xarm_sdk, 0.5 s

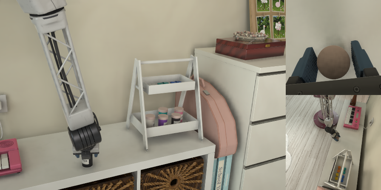R 697 409 54, 20 65 -73, 95 -30 0, 58. Camera 416 -648 656, 42 85 -32, 90 -43 3
arm.set_servo_cartesian([697.5, 409.4, 53.7, -179.7, -42.8, 72.2])
arm.set_gripper_position(520)

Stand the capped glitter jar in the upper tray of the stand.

arm.set_servo_cartesian([697.0, 408.4, 47.5, -180.3, -50.2, 74.1])
arm.set_gripper_position(312)
